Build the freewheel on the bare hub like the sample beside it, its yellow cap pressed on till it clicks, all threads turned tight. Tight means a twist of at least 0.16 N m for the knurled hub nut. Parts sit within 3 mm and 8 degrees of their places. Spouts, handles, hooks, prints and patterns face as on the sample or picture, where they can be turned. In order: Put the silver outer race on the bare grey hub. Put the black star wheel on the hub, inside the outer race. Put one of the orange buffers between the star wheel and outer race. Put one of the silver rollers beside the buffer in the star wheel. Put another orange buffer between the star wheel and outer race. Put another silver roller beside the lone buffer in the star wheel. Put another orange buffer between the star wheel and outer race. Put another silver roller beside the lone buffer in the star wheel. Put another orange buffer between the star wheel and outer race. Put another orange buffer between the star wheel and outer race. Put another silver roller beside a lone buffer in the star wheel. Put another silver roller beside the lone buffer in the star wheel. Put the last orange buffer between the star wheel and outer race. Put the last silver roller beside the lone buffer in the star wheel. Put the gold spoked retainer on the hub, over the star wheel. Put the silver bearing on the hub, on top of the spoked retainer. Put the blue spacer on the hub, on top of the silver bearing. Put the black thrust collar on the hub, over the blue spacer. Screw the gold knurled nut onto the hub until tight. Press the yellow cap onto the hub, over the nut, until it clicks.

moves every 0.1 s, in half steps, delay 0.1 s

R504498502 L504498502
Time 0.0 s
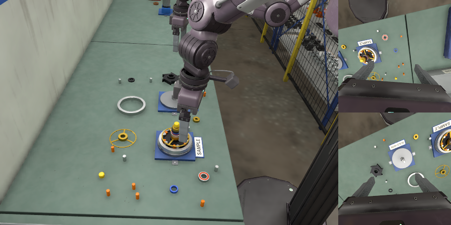C538 R511622522500600500472500404110e601581516 L514618390500600500472500404110e566499362

B502499501
B507496504
B514492508
B521488512
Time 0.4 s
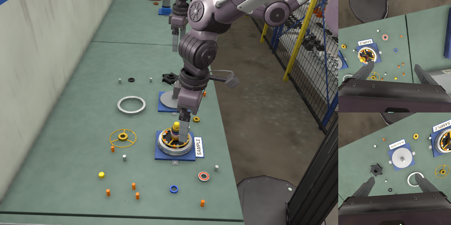C538 R510622522500600500473500404110e599580516 L514618390500600500473500404110e566499363

B527484516
B532481519
B537478521
B541477523
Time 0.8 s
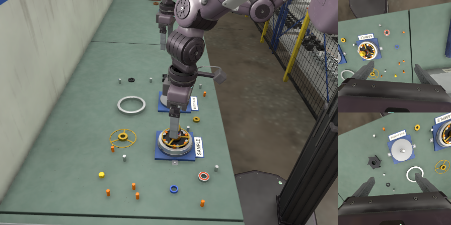C538 R496622525500600500478500402110e587580523 L507618394500600500478500403110e561499369

B543476525
B544475526
B545474526
B545475525
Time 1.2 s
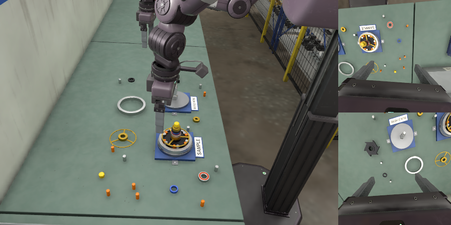C538 R475622528500600500485500401110e567580533 L496618398500600500485500401110e552499377

B543476524
B539477523
B535479521
B530482518
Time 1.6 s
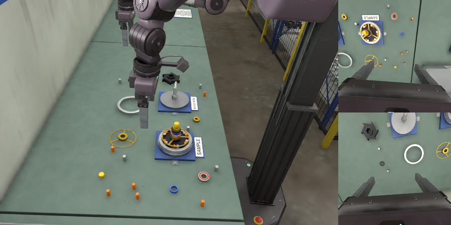C538 R455622530500600500493500400110e546581542 L485618402500600500493500400110e543499385

B525486515
B519489511
B513493507
hold
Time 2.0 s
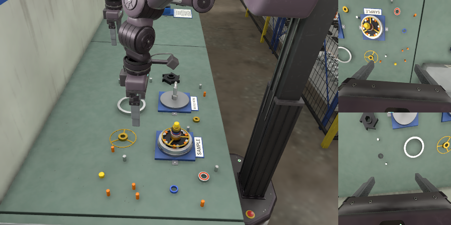C538 R443622530500600500497500400110e532581547 L480618403500600500497500400110e537499389

hold
hold
hold
hold
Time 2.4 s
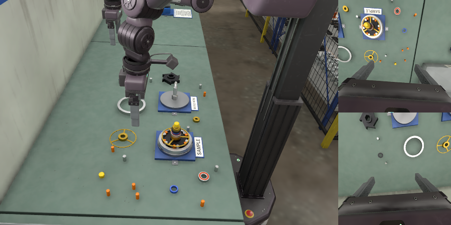C538 R444622530500600500497500400110e532581547 L480618403500600500497500400110e537499389

hold
hold
hold
hold
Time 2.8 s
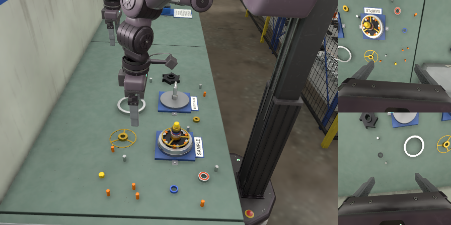C538 R443622530500600500497500400110e531580547 L479618403500600500497500400110e537499389

hold
R504498502
R497496500500498503500 L502498503
R491490495502492506500
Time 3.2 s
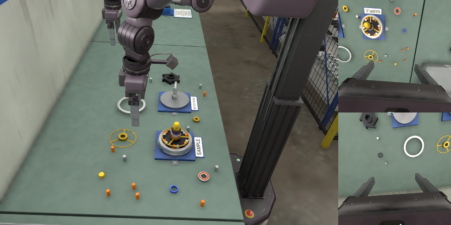C538 R443622530500600500497500400110e532581547 L480618403500600500497500400110e537499389

R483484485504486512500
R477476477505478516500
R471468467509472521500
R465460456510466525500
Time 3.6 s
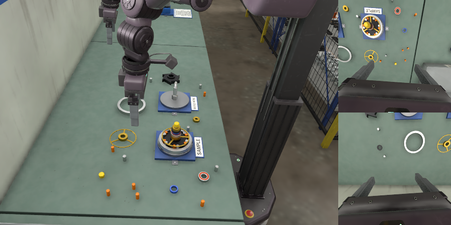C538 R438618526490599503510504401110e530579547 L480618403500600500497500400110e537499389

R462456446512458528500
R462452436515452532500
R465450423516446533500e484482500
R469450412520438535500e486482501
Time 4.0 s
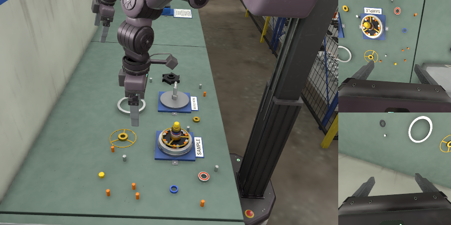C538 R428607510463593506544523413110e527576547 L480618403500600500497500400110e537499389

R475458407525424539500e483482508
R483478408534404537500e482482519
R496502414545388534500e482482529
R510520423550380531500e482482535
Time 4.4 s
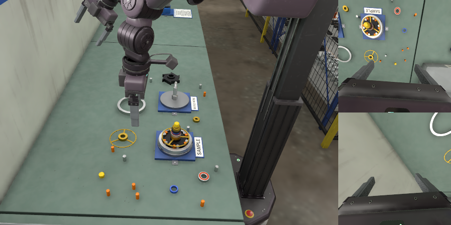C538 R424602491441581496574552458110e525573550 L480618403500600500497500400110e537499389

R527530430555378528500e481478533
R543526435557378526500
R557520440558378525500
R565518451561380523500
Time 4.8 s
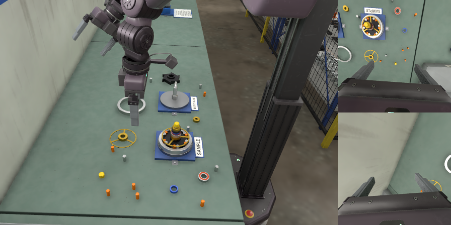C538 R430608476439575472556565551110e521569558 L480618403500600500497500400110e537499389

R568522469563382521500
R570530495561388518500e471440508
R570538524558394512500e473438511
R566542547556402506500e478442507
